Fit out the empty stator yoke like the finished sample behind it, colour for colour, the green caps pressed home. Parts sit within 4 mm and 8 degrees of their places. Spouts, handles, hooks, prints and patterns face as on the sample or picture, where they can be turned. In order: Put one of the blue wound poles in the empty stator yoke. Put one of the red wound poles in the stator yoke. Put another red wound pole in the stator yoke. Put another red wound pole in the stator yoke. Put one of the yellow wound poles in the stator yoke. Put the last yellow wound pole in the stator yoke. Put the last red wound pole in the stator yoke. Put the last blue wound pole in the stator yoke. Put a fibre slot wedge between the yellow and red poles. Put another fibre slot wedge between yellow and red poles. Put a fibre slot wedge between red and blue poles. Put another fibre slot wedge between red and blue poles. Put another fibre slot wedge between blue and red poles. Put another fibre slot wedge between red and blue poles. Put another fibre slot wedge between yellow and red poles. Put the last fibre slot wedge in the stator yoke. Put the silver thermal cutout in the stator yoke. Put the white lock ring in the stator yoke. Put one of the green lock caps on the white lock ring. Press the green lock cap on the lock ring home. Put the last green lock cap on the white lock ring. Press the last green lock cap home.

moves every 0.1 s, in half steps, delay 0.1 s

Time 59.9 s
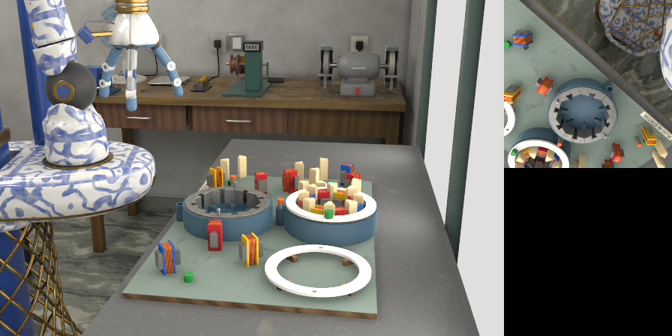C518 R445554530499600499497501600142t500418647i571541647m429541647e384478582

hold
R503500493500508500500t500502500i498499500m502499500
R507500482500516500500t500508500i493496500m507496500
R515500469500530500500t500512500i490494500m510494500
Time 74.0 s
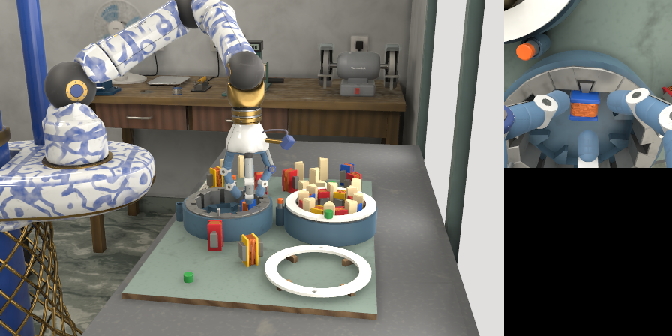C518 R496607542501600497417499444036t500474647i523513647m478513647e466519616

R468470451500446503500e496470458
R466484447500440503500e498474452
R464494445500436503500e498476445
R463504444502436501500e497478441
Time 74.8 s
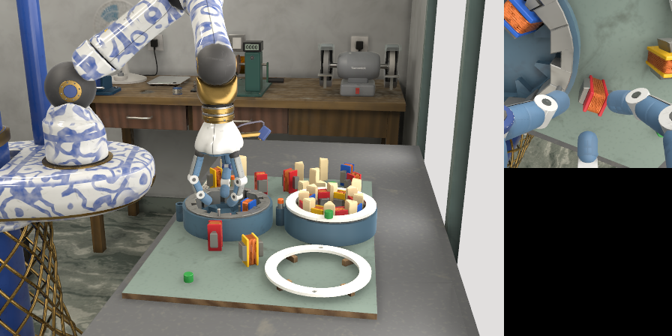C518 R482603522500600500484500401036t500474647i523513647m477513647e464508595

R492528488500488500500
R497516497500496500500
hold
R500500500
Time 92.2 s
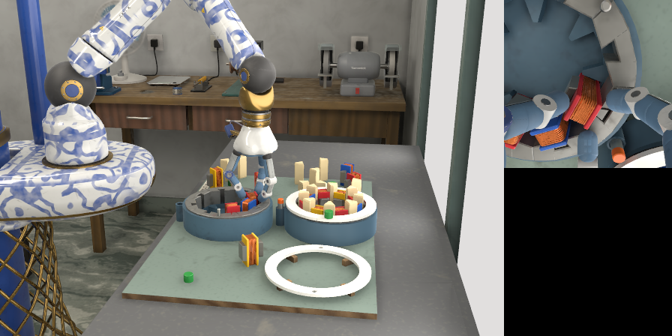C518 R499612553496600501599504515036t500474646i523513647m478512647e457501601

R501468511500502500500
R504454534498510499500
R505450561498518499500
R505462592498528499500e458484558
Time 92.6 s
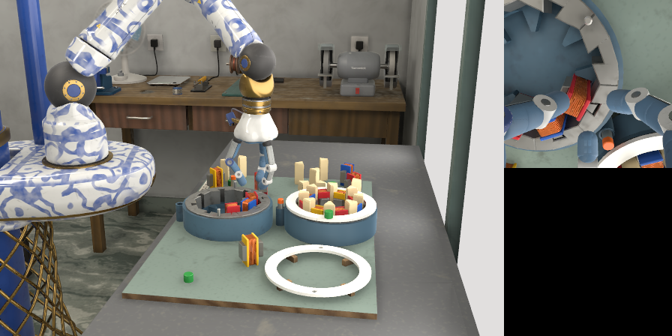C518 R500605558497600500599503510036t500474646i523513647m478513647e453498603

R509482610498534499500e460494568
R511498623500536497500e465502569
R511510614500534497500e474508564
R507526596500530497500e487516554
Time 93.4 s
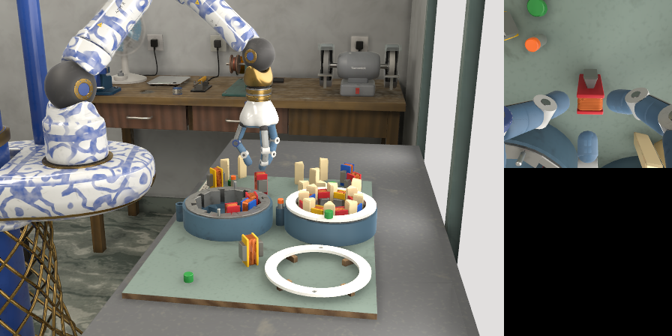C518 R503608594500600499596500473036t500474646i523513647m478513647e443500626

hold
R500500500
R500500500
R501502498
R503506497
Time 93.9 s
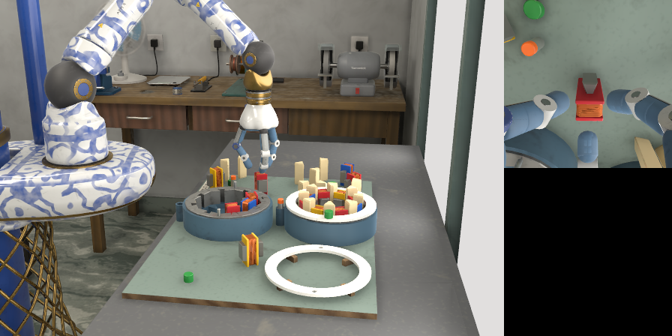C518 R503610594500600500596500473036t500474646i523513647m478513647e444501626

R504512495
R503520497
R501522498
hold
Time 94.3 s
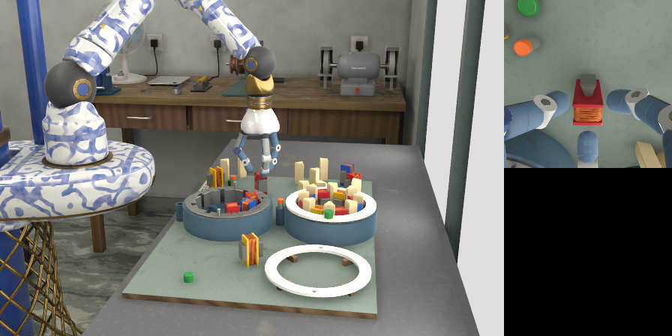C518 R504612593500600500596500474036t500474646i523513647m478513647e446502625

hold
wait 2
R500500500i498499500m501499500
Rt500504501i494497500m505498500
hold
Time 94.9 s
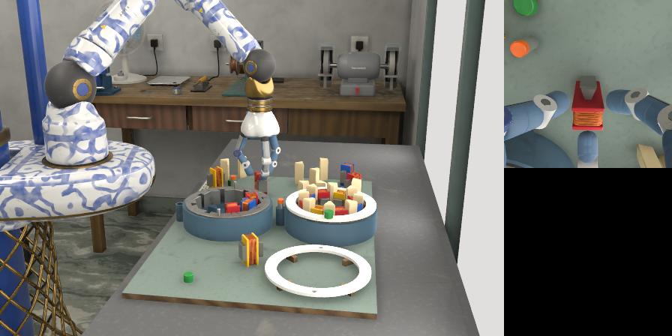C518 R504614593500600500596500474035t500474646i522512647m478512647e446503625

Rt500504500i494497499m505497500
Rt500501500i499499499m505497500
Rt500504498i493496497m505497498
Rt500509496i487492493m510494494
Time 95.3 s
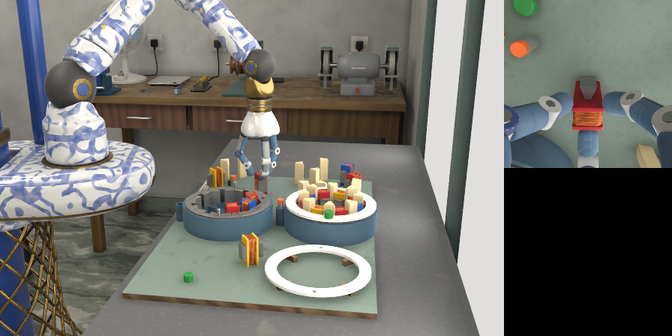C518 R504614593500600500596500474028t500477647i520511648m482510648e446503625

Rt500511496i485492493m511494494
Rm511494494
hold
Rt500509496
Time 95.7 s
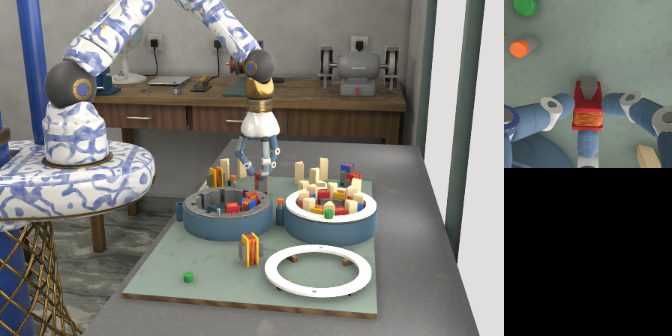C518 R504614593500600500596500474026t500479647i518511647m483510646e446503625

Ri487491493
hold
hold
R498488499
R498472499
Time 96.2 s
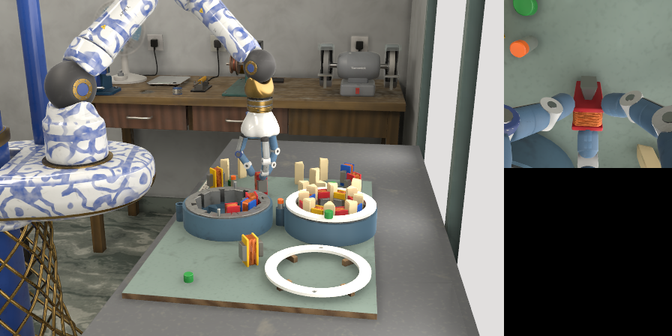C518 R504614593500600500596500474026t500479646i518511647m483510646e446503625

R495448493
R490424484t500510496m512495494
R473418463t500511495i485490492m514494493e456458478
R455426441502500501500t500512495i483489491m515493492e457456468
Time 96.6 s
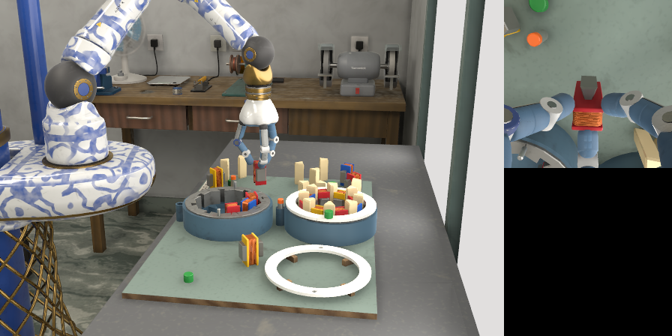C518 R503604592500600500596500474026t500479646i518511647m483510646e441497623

R442454419t500513494i482488490m516492491e464460455
R432480406500498503500e473466450
R435502409
R442516422i482489491m515492492
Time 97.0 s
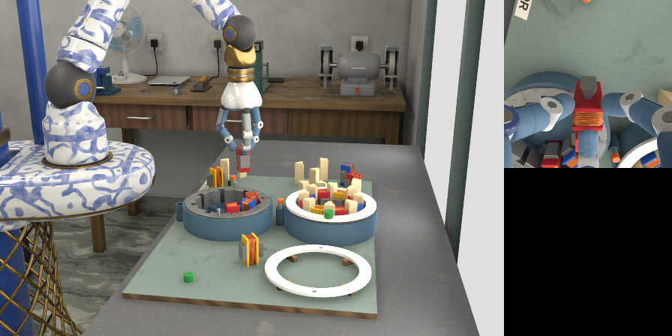C518 R491594576500600501597500474025t500479646i518511647m484510646e433489614

R460526444
R478528470
R492520488
hold
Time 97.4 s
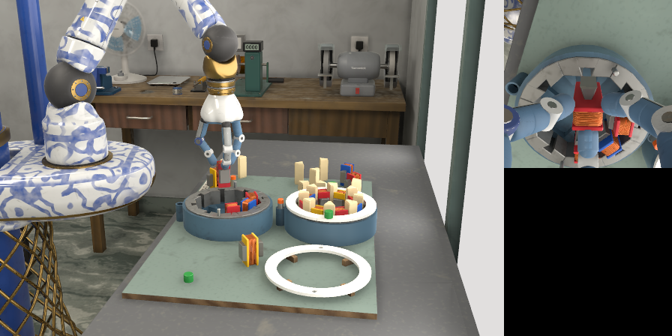C518 R482599564499600501597501475025t500479646i518511647m483510646e435487608

hold
hold
R502502501
R502506501503502500500
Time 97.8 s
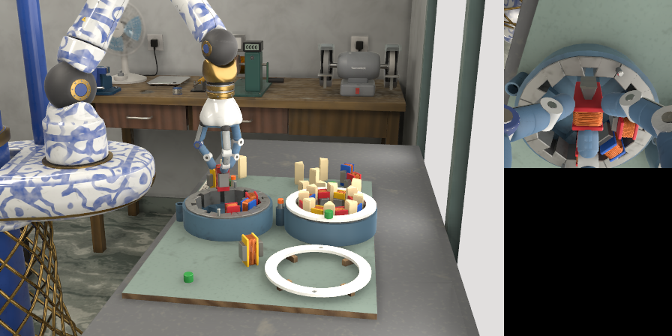C518 R482600564499600501597501475025t500479646i518511647m483510646e435488608

R502508501
R500510500i482488490
R498510499
R498510499
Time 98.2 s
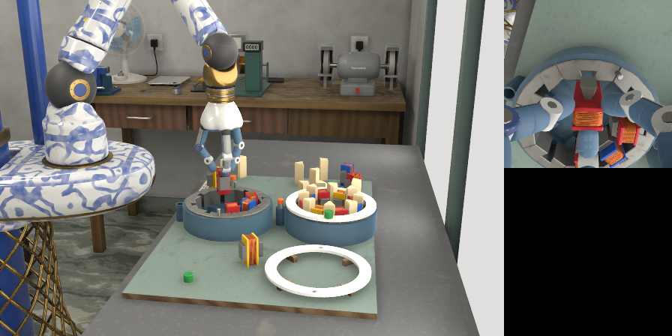C518 R482602564499600502596501474025t500479646i518511647m483510646e437488608

R500510500
R499510502
R500508500
R500508500
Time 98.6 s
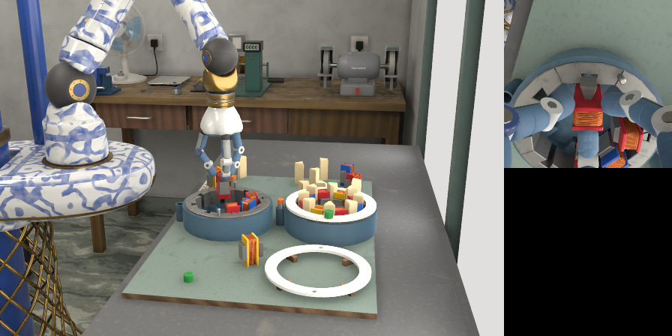C518 R482605564499600502596501474025t500479646i518511647m484510646e439489608

R500510500
R500510500
R500510500
R500510500
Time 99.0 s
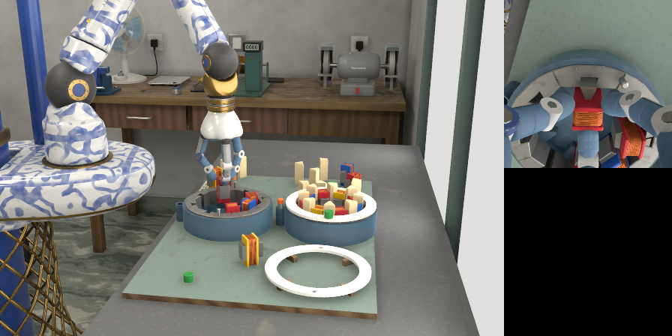C518 R482607564499600502596501474025t500479646i518511647m484510646e440490607

R500510500
R500508500
R500508500
R500510500i483487490m516493492
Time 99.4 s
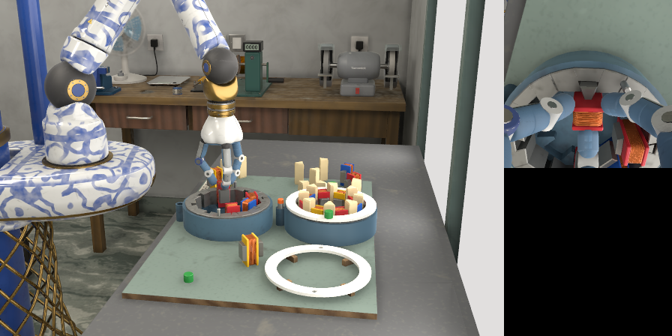C518 R482609564499600502596501474025t500479646i518511647m484510646e442491607

R500510500
R498508499e509508505
hold
R500500500
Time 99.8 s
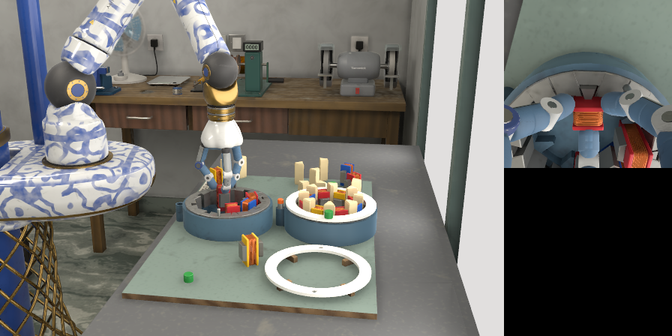C518 R482612564499600502596501474025t500479646i519510647m484510646e444492608

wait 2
R500500500t500508497i489493495m509495496
Rt500501499i498499499m502499499
Rt500499500i501500500m499500500
Rt500499500i502501500m499501500
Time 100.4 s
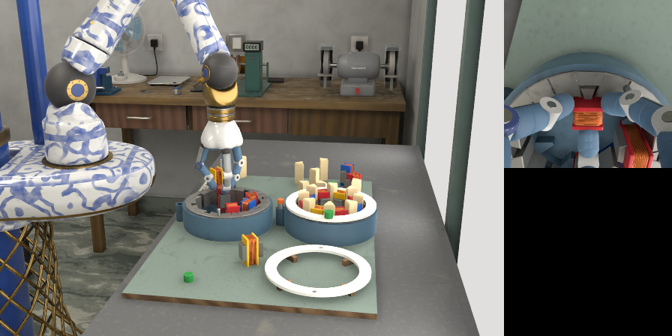C518 R482612564499600502596501474026t500478647i519510647m483510646e444493608

Rt500499500i502501500m499502500
Rt500498500i503502500m499502500
Rt500497499i504502500m498502499
Rt500498499i505502500
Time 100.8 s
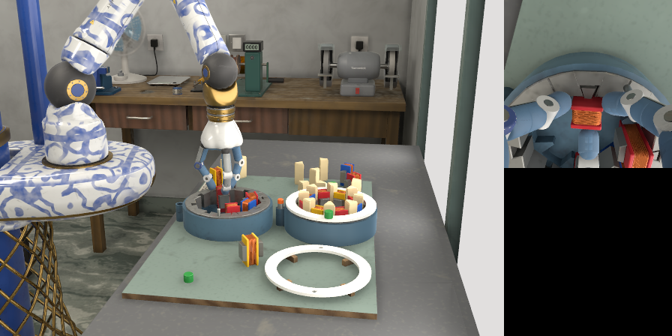C518 R482612564499600502596501474030t500475647i520511647m481512646e444493608

Rt500501500i505502501
Rt500501500i505503501
R500494503i506503501
R499482504
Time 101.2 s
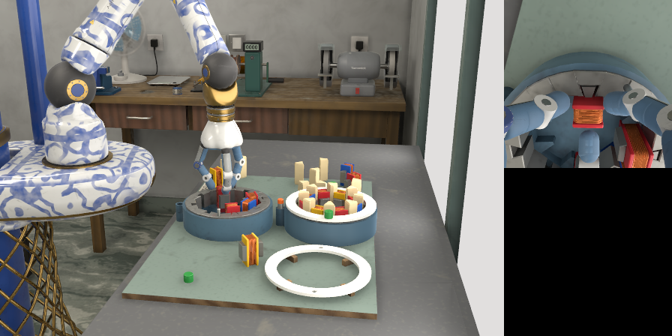C518 R482612564499600502596501474033t500475646i521511646m480513646e444493608

R499468514500502500500i505502501
R495456535500506500500i501501501m499500501
R489454561500510500500i498500500
R484466590498516499500i497499500m498500501
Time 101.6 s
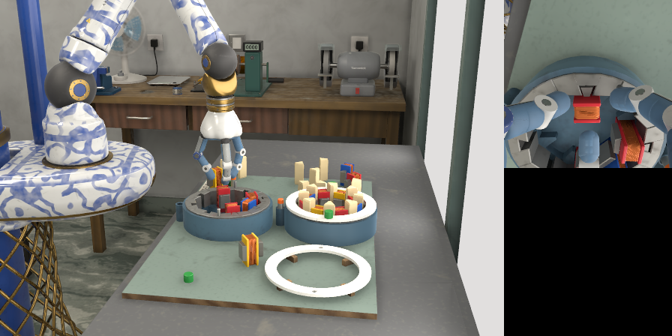C518 R482605568500600502596501472037t500475646i526514647m479513646e438489609

R480482607497520500500t500499500e428488550
R478498616499520502500e441500557
R480512610500518500500
R484528590500514500500
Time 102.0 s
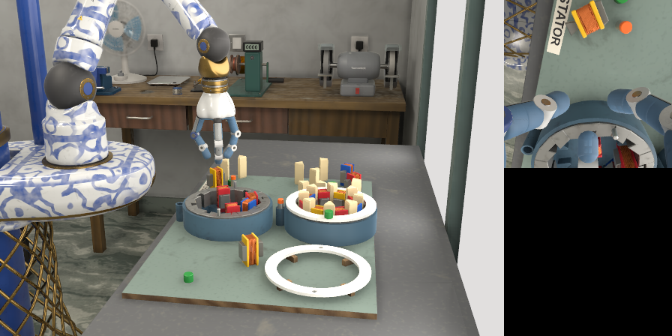C518 R478601589500600500592500460036t500474646i523513647m478513647e423486619

R488536562500510500500
R495536535502506501500
R497526513
R500512503
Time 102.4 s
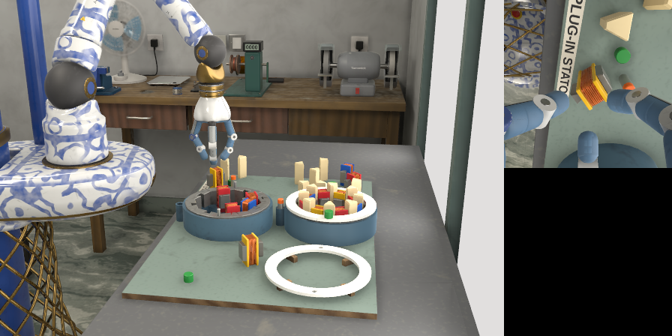C518 R476608603500600499588500452036t500474646i523513647m478513647e421489627

hold
hold
R503510497
R502518494
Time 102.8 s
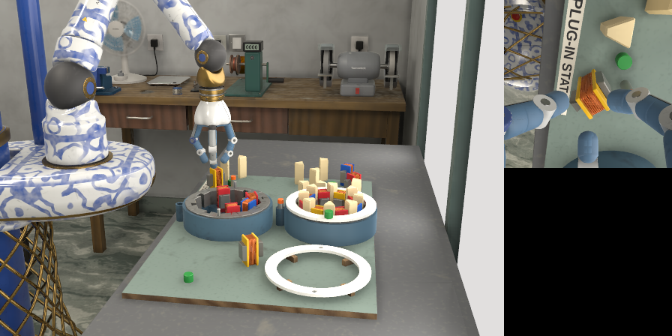C518 R476609603500600500588500452036t500474646i523513647m478513647e422490627

R503522497
R501520498
R500512500
hold
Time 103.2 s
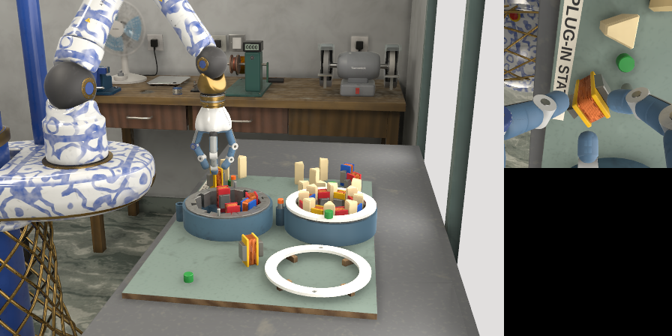C518 R476613603500600500588500452036t500474646i523513647m478513647e426492628

hold
Rt500501501i496498500m503499500
Rt500504501i494497500m504497500
Rt500504500m505497500
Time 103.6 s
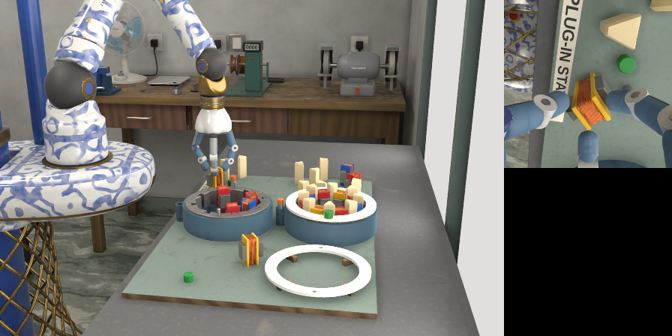C518 R476614603500600500588500452034t500474647i521512647m479512647e426492628

Rt500506500i494497500m505497500
Rt500501500i498499499m501500500
Rt500506498i492495496m507496497
Rt500511495i486492492m513493493
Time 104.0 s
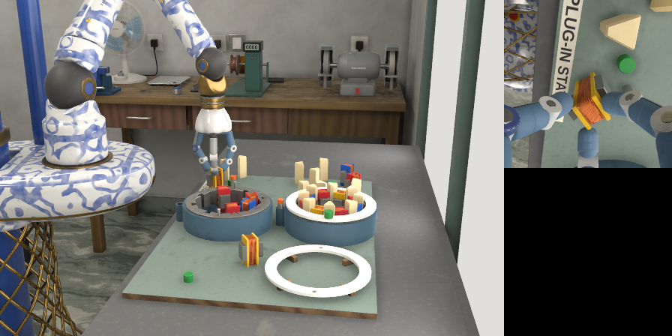C518 R476614603500600500588500452028t500477647i519511648m481511647e426492628

Rt500514494i482490490m517490491
Rt500513494
hold
Rt500511495i486491493m513492493
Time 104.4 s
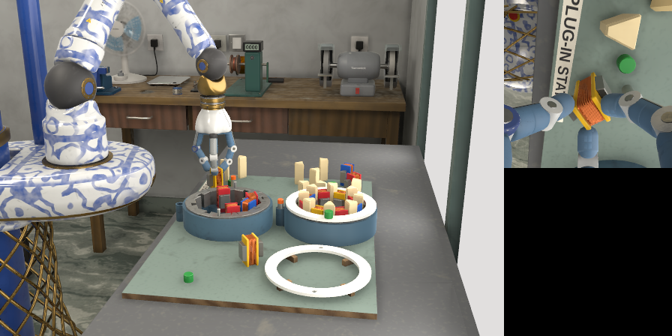C518 R476614603500600500588500452025t500479647i518510647m483510646e426492628

Rt500509496i488493494m511494494
hold
hold
R500484497
R499466494
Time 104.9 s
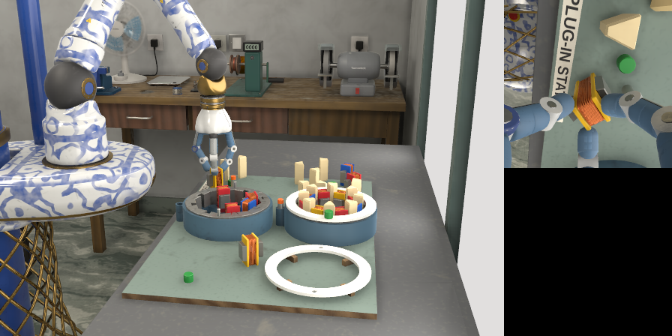C518 R476614603500600500588500452026t500478646i518510647m482510646e426492628

R500444484500496500500e464478484
R502428468500492500500e459472472
R502426437500488500500t500510495i487491493m513492493e471468453
R503436407500482500500t500512495i485490492m514492493e487470440
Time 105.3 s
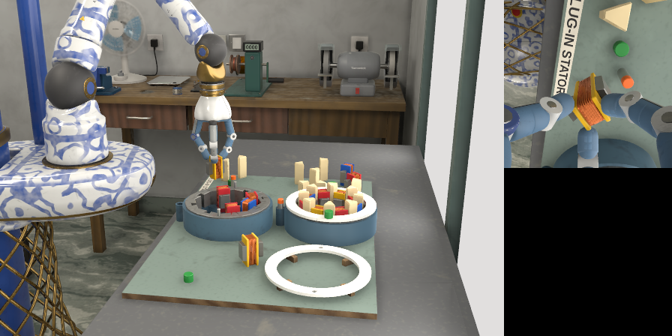C518 R476604599500600500589500455026t500478646i518510647m482510646e420487624

R504456387497478500500t500513494i483490491m516491491
R503474379497476500500m516491492
R504488377497476500500
R504496374497476500500
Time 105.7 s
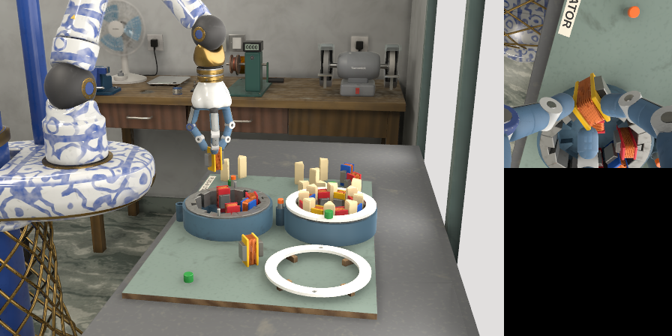C518 R477594578500600500595500469025t500479646i517510647m483510646e420482610

R505500373497474500500e561512459
R504504377497474500500e566518460
R503514392497478500500e562522458
R502522414497484500500e553522460
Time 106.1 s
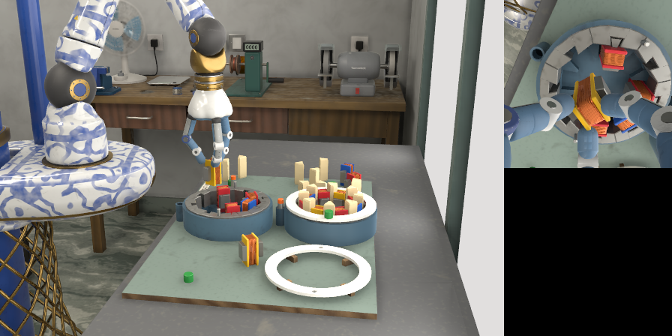C518 R477594552500600500599500486025t500479646i517510647m482510646e432484601

R502526447498490499500e541520472
R500524474
R499514492498498499500
hold
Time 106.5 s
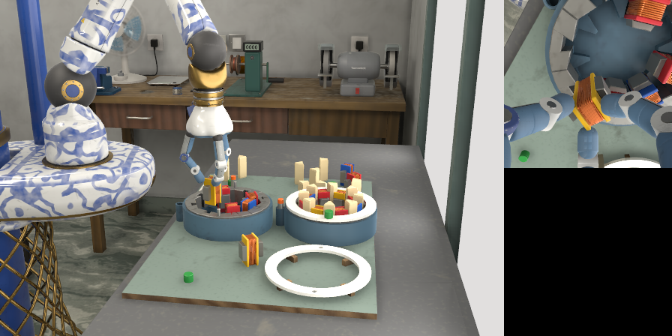C518 R478599539500600499600500495025t500479646i517510647m482510646e441488594

hold
hold
R500500500
R500504500503500500500
R497508500
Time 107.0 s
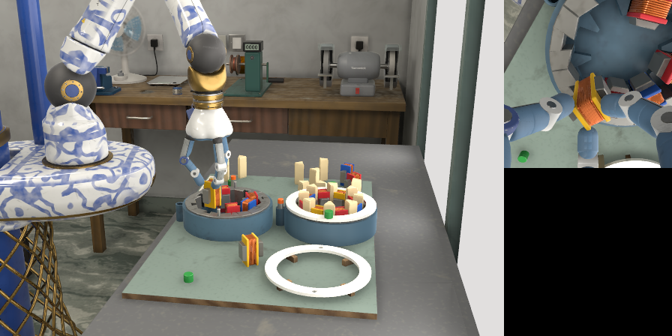C518 R478600539500600499600500495025t500479646i517510647m482510646e441489594

R497510500
R499510502
R500510500
R500510500
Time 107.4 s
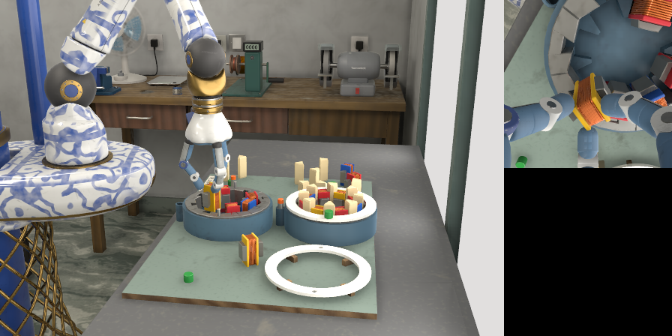C518 R477602539500600500600500495025t500479646i517510647m482510646e443489593

R500508500
R500508500
R500510500
R500510500
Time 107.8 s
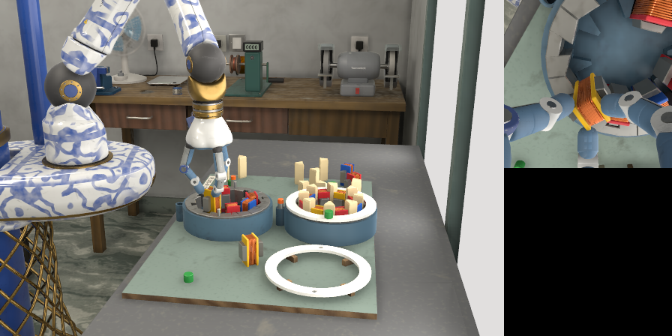C518 R477604539500600500600500495025t500479646i517510647m482510646e444490593

R500510500
R500510500
R498510499i484489491
R498510499
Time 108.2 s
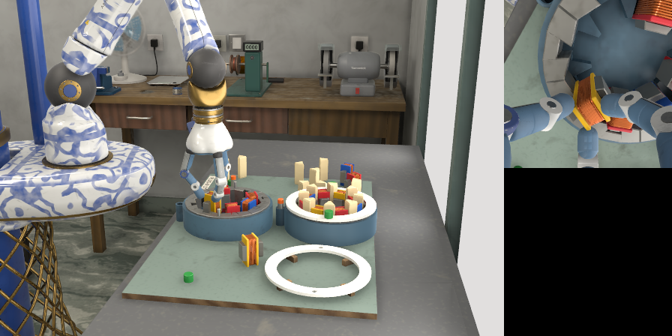C518 R477607539500600500600500495025t500479646i517510647m482510646e446491592

R500510500
R500510500
R500508500
R500508500
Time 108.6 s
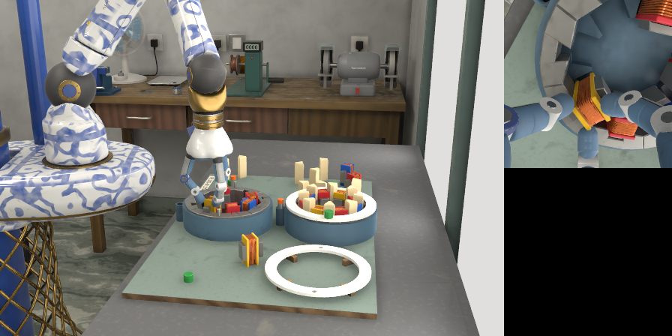C518 R477610539500600500600500495025t500479646i518510647m483510646e447492591

R500508500
hold
R499500502
hold
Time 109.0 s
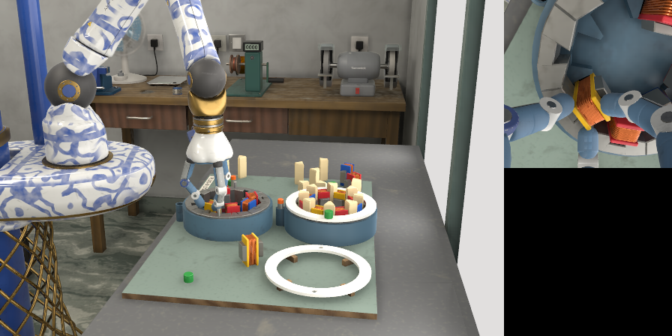C518 R477611539500600500600500495025t500479646i518510647m483510646e448493591

hold
R500500500t500509496i488493494m511493494
Rt500503499i496498499m503498499
Rt500499500i501500500m499500500
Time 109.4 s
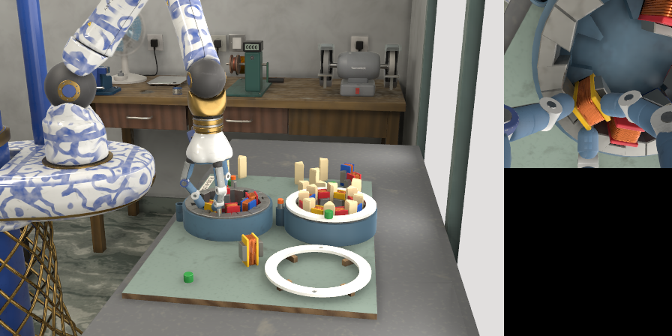C518 R477611539500600500600500495025t500479646i518510647m483510646e448493591

Rt500499500i501500500m499501500
Rt500498500i501501500m498501500
Rt500498500i502501500m498501500
Rm497502500
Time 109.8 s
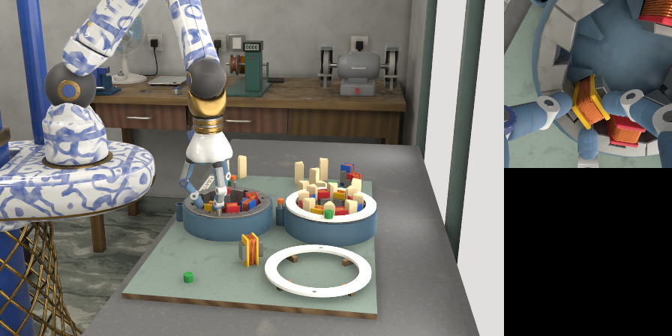C518 R477611539500600500600500495029t500476647i520511647m481511646e448493591

hold
Ri501501499m497502500
hold
R501496498t500501500
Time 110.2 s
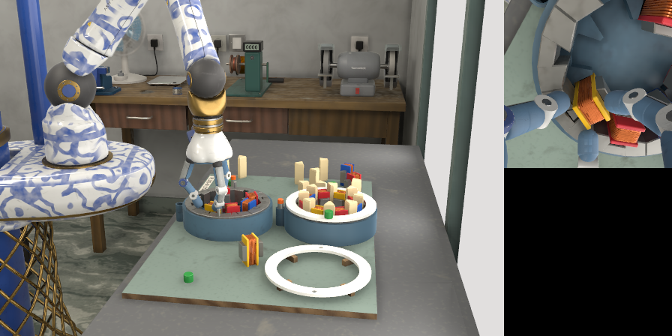C518 R477611539500600500600500495033t500475647i521512647m480512646e448493591

R503484497m497502501
R505470491500498500500
R516458474500490500500t500499499i501501500
R530454450500482500500t500499500
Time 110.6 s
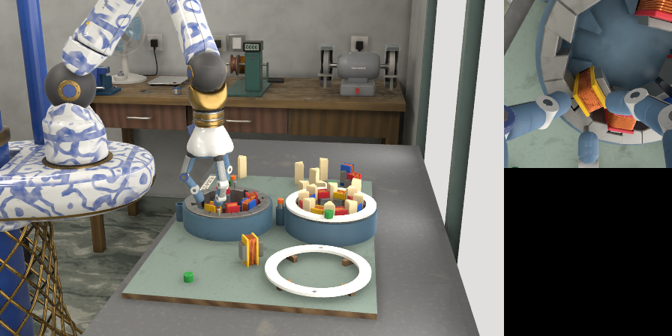C518 R478607538501600500600499497035t500475647i522512646m478513646e447492591

R545466423500474500500t500499500e532524464
R554482405500468500500
R560498397500466500500
R558510400498466499500
